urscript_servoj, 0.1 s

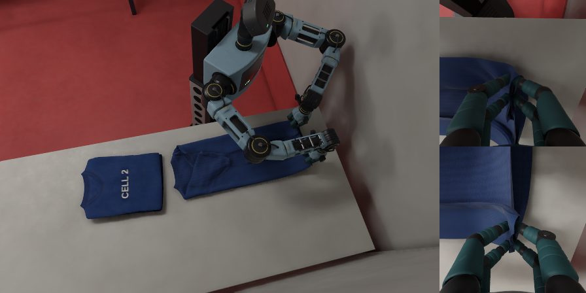R joints 86 22 -90 74 87 -89 3, 542 -101 72, -2 -3 -100, 65 75 -4, 0, tips 18 -10 131, 19 6 131, -19 7 132, -19 -9 131. L joints 87 24 -94 107 -93 84 132, 395 19 71, -3 -3 -100, 65 76 -4, 0, tips 18 3 130, 19 -8 132, -19 -10 132, -19 6 132. Torso joints 644. Base. Camera 417 -768 1362, -18 33 -93, 82 58 5
servoj([1.4937, 0.3911, -1.5773, 1.2892, 1.5105, -1.5500, 0.0439]) # right
rq_move(255) # right
set_thumb([0.018, -0.010, 0.131]) # right
set_index([0.019, 0.006, 0.131]) # right
set_middle([-0.019, 0.007, 0.132]) # right
set_ring([-0.019, -0.009, 0.131]) # right
servoj([1.5158, 0.4247, -1.6364, 1.8627, -1.6154, 1.4719, 2.2967]) # left
rq_move(255) # left
set_thumb([0.018, 0.003, 0.130]) # left
set_index([0.019, -0.008, 0.132]) # left
set_middle([-0.019, -0.010, 0.132]) # left
set_ring([-0.019, 0.006, 0.132]) # left
set_torso([0.644])
set_base([0.000, 0.000, 0.0000])

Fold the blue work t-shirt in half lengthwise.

servoj([1.5215, 0.4615, -1.5471, 1.3828, 1.5287, -1.5709, 0.0608]) # right
set_thumb([0.018, 0.014, 0.116]) # right
set_index([0.019, -0.029, 0.104]) # right
set_middle([-0.019, -0.031, 0.104]) # right
set_ring([-0.019, 0.027, 0.105]) # right
servoj([1.5608, 0.3849, -1.6131, 1.8792, -1.5893, 1.5266, 2.3521]) # left
set_thumb([0.018, -0.022, 0.115]) # left
set_index([0.019, 0.029, 0.104]) # left
set_middle([-0.019, 0.030, 0.104]) # left
set_ring([-0.019, -0.033, 0.103]) # left
set_base([0.000, 0.000, 0.0004])
